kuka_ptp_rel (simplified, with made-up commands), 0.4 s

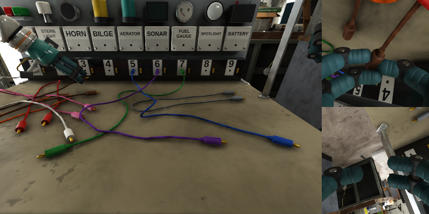R joints 31 92 -12 132 51 -62 -6, 505 -344 132, 67 0 -74, 28 93 25, 26, tips 0 -22 130, 12 21 131, -12 21 131. L joints 62 59 -31 77 91 -59 -115, 652 250 43, 39 -54 -75, 69 71 -16, 0, tips 0 10 130, 12 -12 132, -12 0 126. Torso joints 415. Base. Head 0 29. Camera 191 0 193, 88 0 -48, 0 -100 0

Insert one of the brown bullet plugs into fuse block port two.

R: PTP_REL {A1 -0.08, A2 0.05, A3 0.06, A4 0.02, A5 0.00, A6 0.05, A7 0.03}
R: GRIP(25.7)
L: PTP_REL {A1 -1.25, A2 1.85, A3 0.72, A4 3.75, A5 -0.06, A6 -0.02, A7 2.34}
L: SET_thumb({thumb_x 0.0, thumb_y -2.4, thumb_z -2.7})
L: SET_index({index_x 0.0, index_y 2.3, index_z -1.9})
L: SET_middle({middle_x 0.0, middle_y 1.7, middle_z -2.3})
